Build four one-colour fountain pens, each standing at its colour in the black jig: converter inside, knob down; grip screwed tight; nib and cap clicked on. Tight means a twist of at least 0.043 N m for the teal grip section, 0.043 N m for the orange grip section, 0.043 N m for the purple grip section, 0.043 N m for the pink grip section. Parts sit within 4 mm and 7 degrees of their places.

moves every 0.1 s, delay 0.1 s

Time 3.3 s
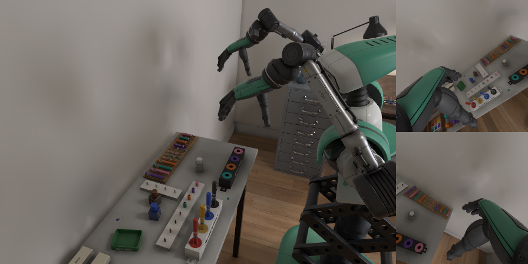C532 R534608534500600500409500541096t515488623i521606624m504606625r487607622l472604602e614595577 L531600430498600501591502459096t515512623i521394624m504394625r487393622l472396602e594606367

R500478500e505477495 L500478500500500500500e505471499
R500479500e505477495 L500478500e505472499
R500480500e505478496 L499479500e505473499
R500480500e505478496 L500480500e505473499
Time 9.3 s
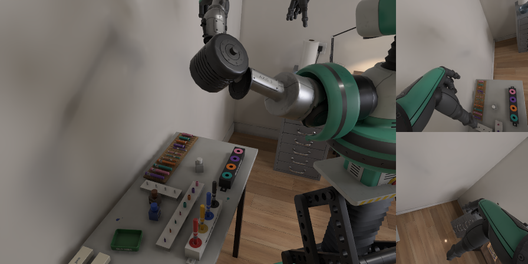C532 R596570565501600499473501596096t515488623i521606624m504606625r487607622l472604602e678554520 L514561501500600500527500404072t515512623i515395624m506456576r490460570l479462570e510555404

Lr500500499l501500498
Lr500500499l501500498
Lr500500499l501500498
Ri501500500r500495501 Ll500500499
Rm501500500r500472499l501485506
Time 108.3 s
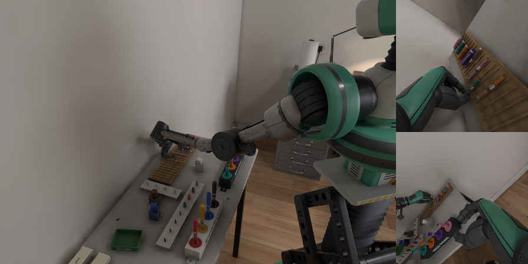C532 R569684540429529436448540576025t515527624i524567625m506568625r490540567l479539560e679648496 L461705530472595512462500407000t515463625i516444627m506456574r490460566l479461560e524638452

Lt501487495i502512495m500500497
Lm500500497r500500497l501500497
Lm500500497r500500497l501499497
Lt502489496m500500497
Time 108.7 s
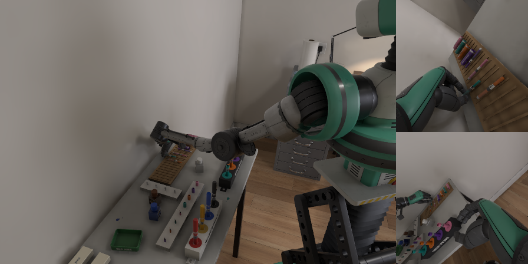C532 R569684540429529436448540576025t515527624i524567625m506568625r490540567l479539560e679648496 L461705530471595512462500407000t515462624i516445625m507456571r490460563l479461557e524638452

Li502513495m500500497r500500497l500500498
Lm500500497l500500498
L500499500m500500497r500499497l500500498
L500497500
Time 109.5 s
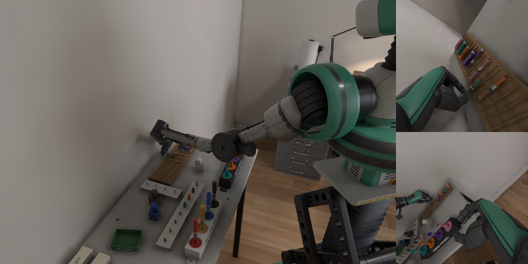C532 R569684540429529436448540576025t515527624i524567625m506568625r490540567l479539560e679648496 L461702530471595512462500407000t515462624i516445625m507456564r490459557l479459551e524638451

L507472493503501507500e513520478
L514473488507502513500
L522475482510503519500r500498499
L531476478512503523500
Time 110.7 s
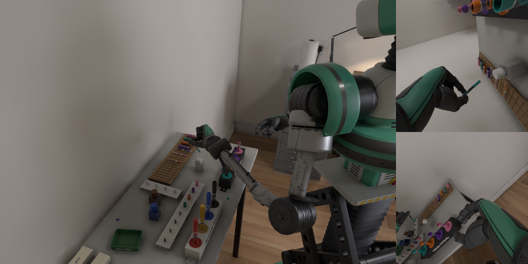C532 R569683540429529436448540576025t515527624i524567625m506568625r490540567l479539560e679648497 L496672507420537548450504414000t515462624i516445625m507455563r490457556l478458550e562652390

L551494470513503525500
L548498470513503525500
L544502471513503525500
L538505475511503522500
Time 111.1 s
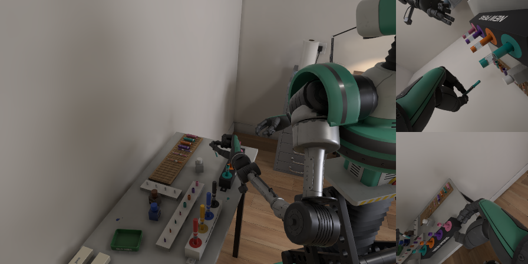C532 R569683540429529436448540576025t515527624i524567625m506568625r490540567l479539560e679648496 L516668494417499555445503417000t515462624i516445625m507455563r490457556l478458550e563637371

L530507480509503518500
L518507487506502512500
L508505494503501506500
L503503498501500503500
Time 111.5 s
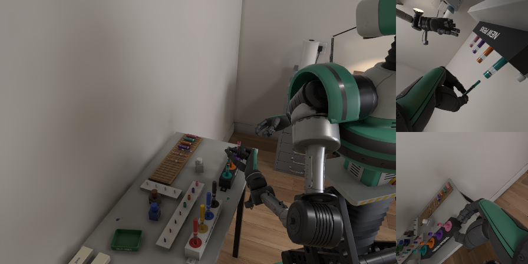C532 R569683540429529436448540576025t515527624i524567625m506568625r490540567l479539560e679648496 L529669485422471556441501419000t515462624i516445625m507455563r490457556l478458550e563633368

hold
hold
hold
L499500500501500500500
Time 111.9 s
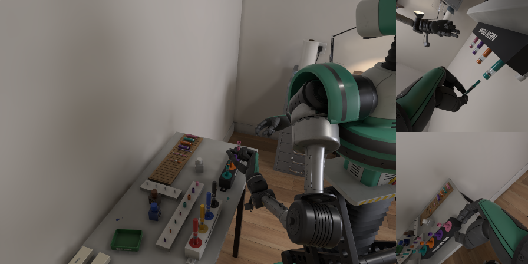C532 R569684540429529436448540576025t515527624i524567625m506568625r490540567l479539560e679648496 L530670485423469556441500419000t515462624i516445625m507455563r490457556l478458550e563634369

L499501500502500500500
L499503500503500501500
L499505500504500502500
L499506500504500502500
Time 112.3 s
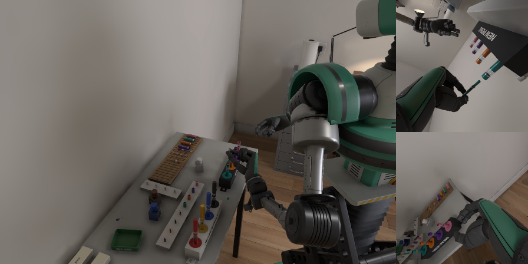C532 R569684540429529436448540576025t515527624i524567625m506568625r490540567l479539560e679648496 L529670485423466555441502419000t515462624i516445625m507455563r490457556l478458550e563635369

L499508500
L499509500501500500500
L500510500
L500511500e496505505
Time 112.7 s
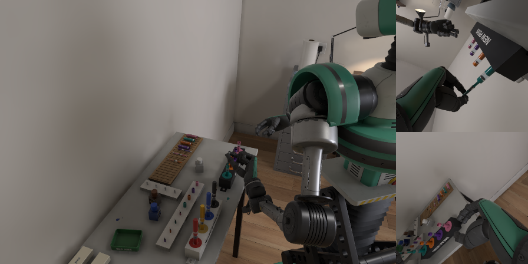C532 R569684540429529436448540576025t515527624i524567625m506568625r490540567l479539560e679648496 L529674485424464554441504419000t515462624i516445625m507455563r490457556l478458550e562638372

L500511500
L500510500
L500509500
L500505500
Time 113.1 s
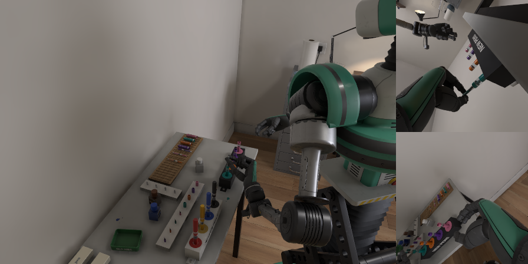C532 R569684540429529436448540576025t515527624i524567625m506568625r490540567l479539560e679649497 L529678485424464554441504419000t515462624i516445625m507455563r490457556l478458550e561640374

L500503500
L500501500t503489497
hold
hold
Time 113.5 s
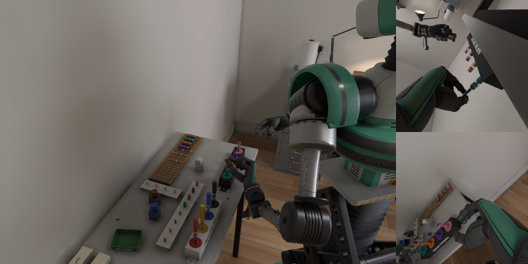C532 R569683540429529436448540576025t515527624i524567625m506568625r490540567l479539560e679649497 L529679485424464554441504419000t515462624i516445625m507455563r490457556l478458550e561640375

L500497500
L500494500
L500490500
L500487499
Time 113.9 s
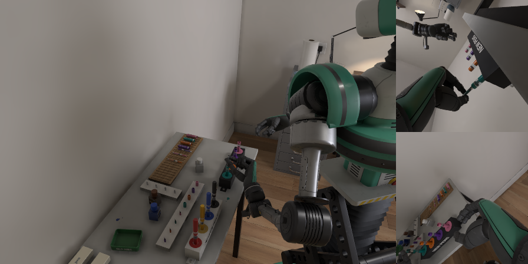C532 R569684540429529436448540576025t515527624i524567625m506568625r490540567l479539560e679649497 L529678485424464554441504419000t516462624i516445625m507455563r490457556l478458550e561640374

L500484500
L500485500
L500488500
L500493500
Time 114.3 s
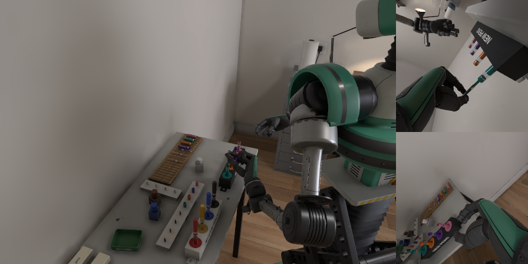C532 R569684540429529436448540576025t515527624i524567625m506568625r490540567l479539560e679649497 L529672485424464554441504419000t516462624i516445625m507455563r490457556l478458550e562637372

L500496500
hold
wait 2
L500501500
L500502500499500501500
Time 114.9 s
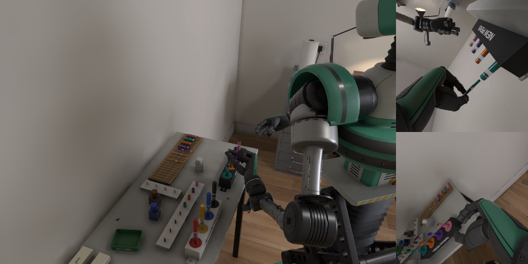C532 R569684540429529436448540576025t515527624i524567625m506568625r490540567l479539560e679649497 L529671485424464554441504419000t516462624i516445625m507455563r490457556l478458550e562636371

L501504500
L500506500498500501500
L500508500
L500510500
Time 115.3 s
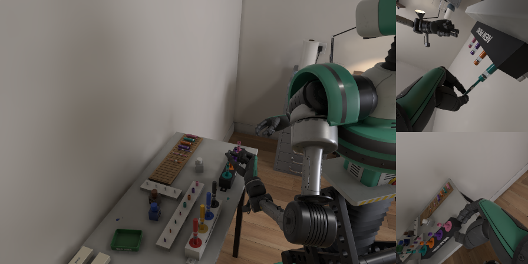C532 R569684540429529436448540576025t515527624i524567625m506568625r490540567l479539560e679649497 L529672485424464554441502419000t516462624i516445625m507455563r490457556l478458550e562637371

L500511500
L500511500
L500509500
L500507500
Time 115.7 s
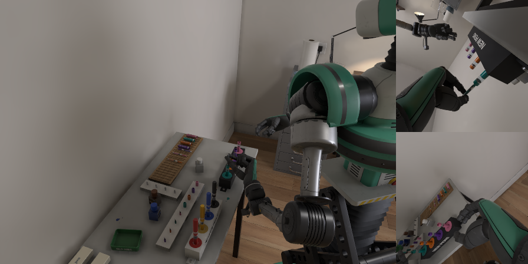C532 R569684540429529436448540576025t515527624i524567625m506568625r490540567l479539560e679649497 L529677485424464555441501419000t516462624i516445625m507455563r490457556l478458550e562639373

L500505500e497501502
L500503500e497501502
Le498500501
hold
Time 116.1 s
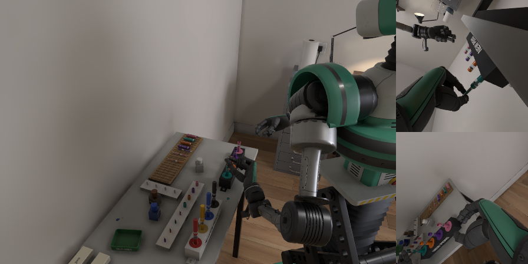C532 R569683540429529436448540576025t515527624i524567625m506568625r490540567l479539560e679648496 L529679485424464555441501419000t516462624i516445625m507455563r490457556l478458550e561640374

Lt501488496
hold
hold
L500497500
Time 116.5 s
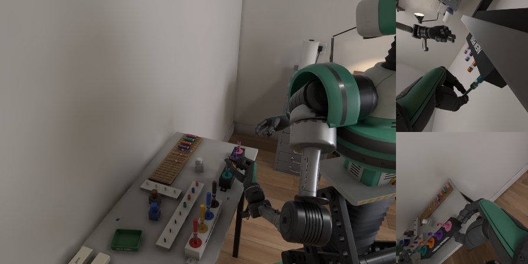C532 R569684540429529436448540576025t515527624i524567625m506568625r490540567l479539560e679648496 L529679485424464555441501419000t515462624i516445625m507455563r490457556l478458550e561640374

L500494500
L500490500
L500487500
L501484500
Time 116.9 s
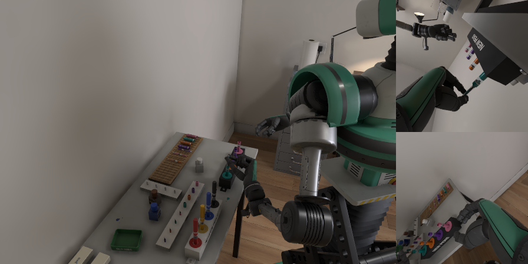C532 R569684540429529436448540576025t515527624i524567625m506568625r490540567l479539560e679648496 L529676485424464555441501419000t515462624i516445625m507455563r490457556l478458550e561639373

L501485499
L500488499
L500492500
hold
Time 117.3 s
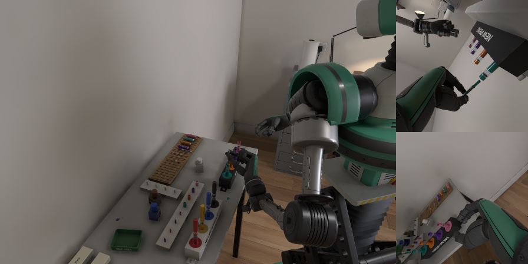C532 R569683540429529436448540576025t515527624i524567625m506568625r490540567l479539560e679648496 L529671485424464555441501419000t515462624i516445625m507455563r490457556l478458550e562636371

L500499500
hold
hold
L500501500501500500500
L500502500
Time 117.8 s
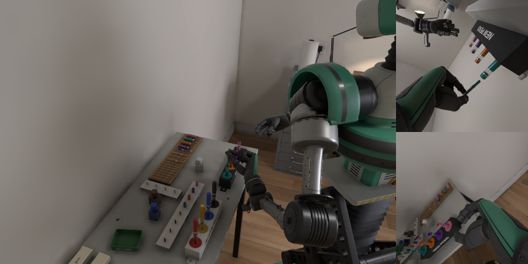C532 R569684540429529436448540576025t515527624i524567625m506568625r490540567l479539560e679648496 L529670485424464554441501419000t515462624i516445625m507455563r490457556l478458550e562636370

L500504501501500499500
L500506501502500499500
L500508500
L500510500
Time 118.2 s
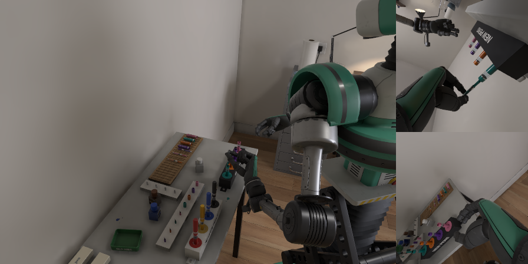C532 R569684540429529436448540576025t515527624i524567625m506568625r490540567l479539560e679648496 L529672485424463554441504419000t515462624i516445625m507455563r490457556l478458550e562637372

L500511500
L500511500
L500510500
L500508500
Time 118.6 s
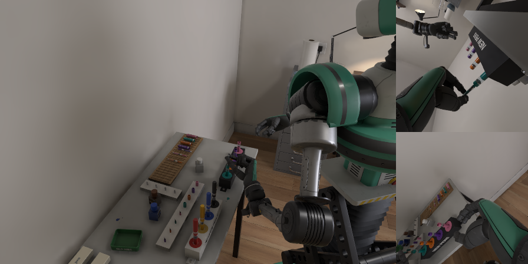C532 R569684540429529436448540576025t515527624i524567625m506568625r490540567l479539560e679648496 L529677485424463554441504419000t515462624i516445625m507455563r490457556l478458550e562639374

L500506500
hold
L500501500
hold
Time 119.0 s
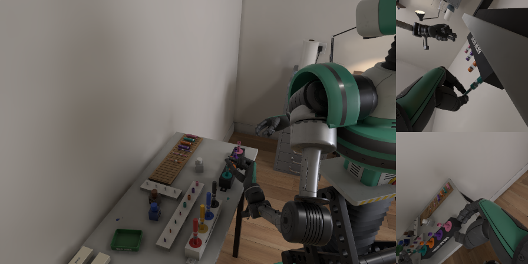C532 R569684540429529436448540576025t515527624i524567625m506568625r490540567l479539560e679648496 L529679485424463554441504419000t515462624i516445625m507455563r490457556l478458550e562640375

hold
L500498500
L500494500e497497497
L500490500e497495495
L500486500e499493493
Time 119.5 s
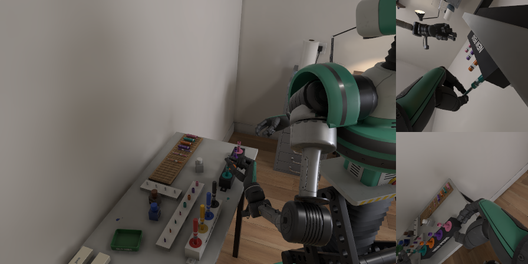C532 R569684540429529436448540576025t515527624i524567625m506568625r490540567l479539560e679648496 L529678485424463554441504419000t515462624i516445625m507455563r490457556l478458550e561640374

L500484500e501493493
L501485500e501493493
L501489499
L500492500
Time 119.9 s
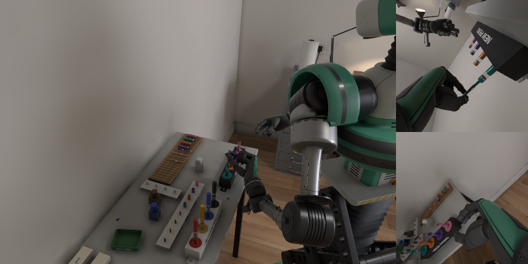C532 R569684540429529436448540576025t515527624i524567625m506568625r490540567l479539560e679649496 L529672485424463554441504419000t515462624i516445625m507455563r490457556l478458550e561637372

hold
hold
hold
L500501500
L500502500
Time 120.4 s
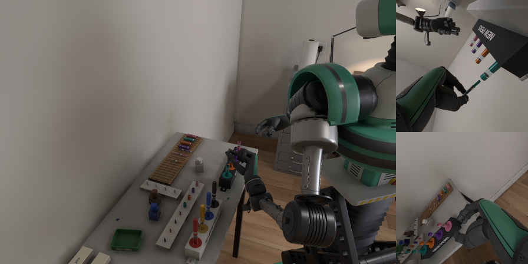C532 R569684540429529436448540576025t515527624i524567625m506568625r490540567l479539560e679649497 L529670485424463554441504419000t515462624i516445625m507455563r490457556l478458550e561637371

L500504500
L500506500
L500508500
L500510500
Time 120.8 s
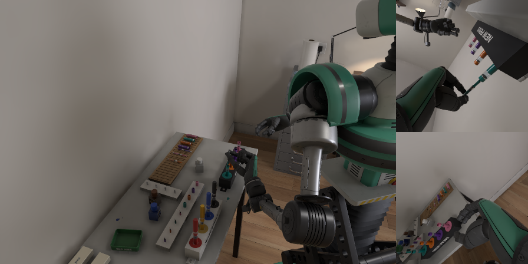C532 R569684540429529436448540576025t515527624i524567625m506568625r490540567l479539560e679649497 L529672485424463554441504419000t515462624i516445625m507455563r490457556l478458550e561637372

L500511500
L500511500
L500509500
L500507500
